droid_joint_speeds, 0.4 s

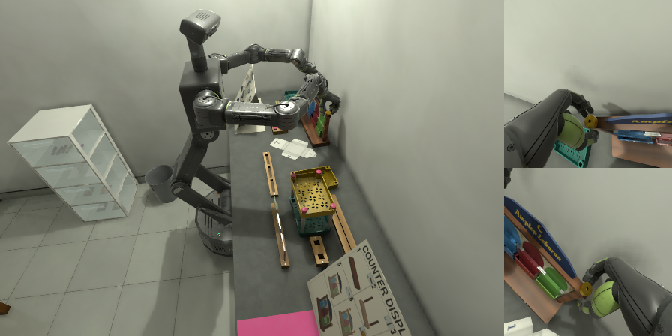R joints 88 20 -88 78 62 -65 47, 616 -31 207, -2 -1 -100, 96 27 -2, 33, tips 15 23 124, 24 71 125, 6 71 125, -10 40 66, -22 40 58. L joints 81 43 -77 89 47 -86 75, 608 268 209, 1 -1 -100, -86 -50 0, 34, tips 15 -23 124, 24 -72 126, 6 -71 126, -10 -40 66, -21 -39 60. Torso joints 451. Base. Camera 188 -1118 925, 1 72 -69, 99 -9 -8

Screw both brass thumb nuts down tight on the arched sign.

[0.05, 0.08, -0.05, -0.08, 0.45, 0.29, -0.77, 0.65, 0.000, 0.000, 0.000, 0.000, 0.000, 0.000, 0.000, 0.000, 0.000, 0.000, 0.000, 0.000, -0.001, -0.003, 0.002, 0.02, -0.17, 0.01, -0.14, -0.07, -0.37, 0.46, 0.65, 0.000, 0.000, 0.000, 0.000, 0.000, 0.000, 0.000, 0.000, 0.000, 0.000, 0.000, 0.000, 0.000, 0.000, 0.000, -0.007, 0.000, 0.000, 0.000]
